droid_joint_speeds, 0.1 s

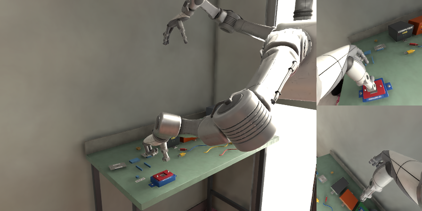R joints 102 39 -56 86 -109 99 -116, 618 10 564, 0 0 -100, 100 0 0, 104, tips 9 -10 133, 25 112 135, 7 113 135, -11 113 131. L joints -2 70 -34 121 36 -32 48, 486 360 85, -1 -28 -96, -99 16 -4, 29, tips 15 -19 122, 17 -82 123, 7 -47 80, -11 -43 71. Torso joints 853. Camera -36 1087 522, 57 -79 -23, -82 -58 -2

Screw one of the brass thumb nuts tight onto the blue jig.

[0.00, 0.00, 0.00, 0.02, 0.00, 0.01, 0.01, 0.00, 0.000, 0.000, 0.000, 0.000, 0.000, 0.000, 0.000, 0.000, 0.000, 0.000, 0.000, 0.000, 0.59, -0.57, -0.17, -0.18, -0.37, -0.90, 0.31, 0.72, 0.000, 0.000, 0.000, 0.000, 0.000, 0.000, 0.000, 0.000, 0.000, 0.000, 0.000, 0.000, 0.001]
